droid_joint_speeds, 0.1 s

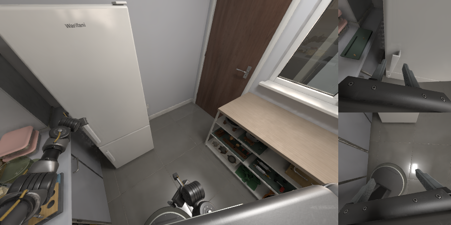R joints -27 0 -25 118 7 -76 -27, 261 -82 202, 23 26 -94, 64 -76 -5, 110. L joints 39 27 -15 58 -12 -50 40, 759 500 361, 67 29 -68, 37 -93 -4, 44. Torso joints 925. Base. Camera 131 -15 975, 70 -14 -70, -19 -98 0

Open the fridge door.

[-0.01, -0.01, 0.02, 0.00, -0.02, 0.00, -0.01, 0.00, 0.46, -0.17, -0.17, -1.15, 0.20, 0.67, -0.25, 0.60, 0.000, 0.000, 0.000, 0.00]
